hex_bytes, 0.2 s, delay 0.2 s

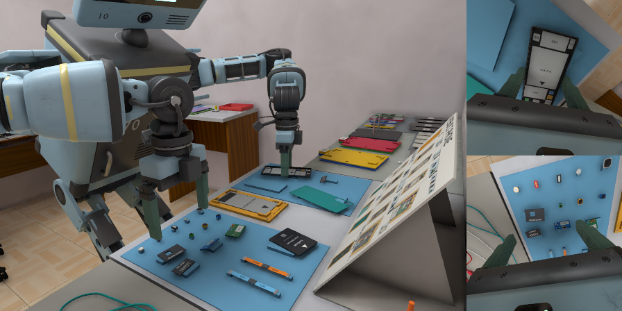R -107 263 482, 0 100 0, 57 0 82, 110. L 145 322 857, 0 100 0, 29 0 96, 68. Base. Camera 1098, -2 31 95, 100 5 0

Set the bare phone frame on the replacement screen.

8008008008008008000008087F777F8008008006BB800800800
